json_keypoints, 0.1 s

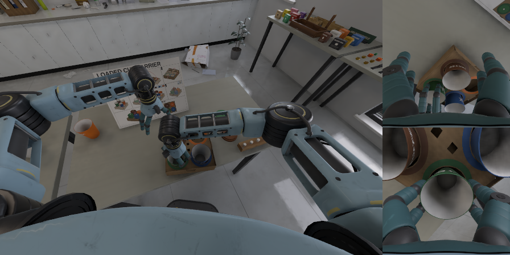R 332 93 79, 0 0 -100, -57 -82 0, 61, tips 19 -37 131, 19 40 131, -19 39 131, -19 -37 131. L 464 202 149, 0 0 -100, 81 -58 0, 112, tips 18 66 131, 19 -66 131, -19 -66 131, -19 66 131. Base. Head 6 56. Camera 125 9 632, 55 5 -83, 10 -100 0
{"right": {"points": [331.9, 92.7, 198.5, 355.2, 126.2, 78.7, 309.4, 59.8, 78.4], "thumb": [18.6, -37.3, 130.5], "index": [18.6, 39.5, 130.9], "middle": [-18.6, 38.8, 131.0], "ring": [-18.6, -37.1, 131.1]}, "left": {"points": [463.9, 201.6, 269.4, 517.4, 163.6, 149.3, 410.2, 240.2, 149.5], "thumb": [18.5, 65.9, 131.4], "index": [18.6, -65.9, 131.1], "middle": [-18.6, -65.8, 130.8], "ring": [-18.6, 65.8, 131.4]}, "base": [0.0, 0.0, 0.000], "head": [0.100, 0.980]}

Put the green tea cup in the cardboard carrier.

{"right": {"points": [331.8, 92.7, 198.6, 351.0, 120.2, 78.8, 313.5, 65.8, 78.5], "thumb": [18.5, -32.3, 130.3], "index": [18.6, 31.1, 130.4], "middle": [-18.6, 30.6, 130.7], "ring": [-18.6, -30.2, 130.8]}, "left": {"points": [463.7, 209.9, 269.5, 517.1, 172.0, 149.3, 410.0, 248.6, 149.7], "thumb": [18.5, 63.5, 131.3], "index": [18.6, -63.5, 131.1], "middle": [-18.6, -62.8, 130.8], "ring": [-18.6, 63.3, 131.4]}}
